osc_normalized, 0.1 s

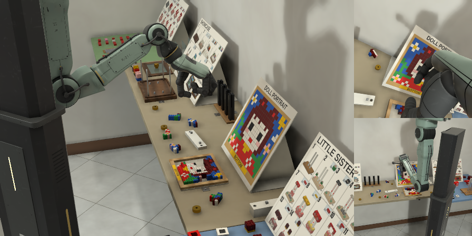R 414 -250 221, -1 -1 -100, 50 -87 0, 20, tips 22 29 129, 23 84 130, 8 52 90, -13 49 79. Base. Camera -1015 -1132 940, 75 51 -43, 54 -84 -5

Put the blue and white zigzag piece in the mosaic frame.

[0.132, 0.091, -0.027, -0.002, 0.001, 0.033, 0.66, 0.000, 0.000, 0.000, 0.000, 0.000, 0.000, 0.000, 0.000, 0.000, 0.000, 0.000, 0.000, 0.000, 0.000, 0.000]
